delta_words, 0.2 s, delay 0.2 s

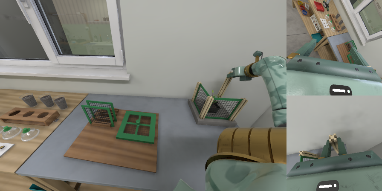R 548 267 589, 8 58 81, 100 0 -10, 21. L -403 98 -187, -40 50 77, 66 -42 62, 110. Base. Head -42 35. Camera 522, 0 58 82, 100 0 0

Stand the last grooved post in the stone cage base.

R down 37 near 1 tipaway 0 close 21 L right 0 tipaway 0 B500500500
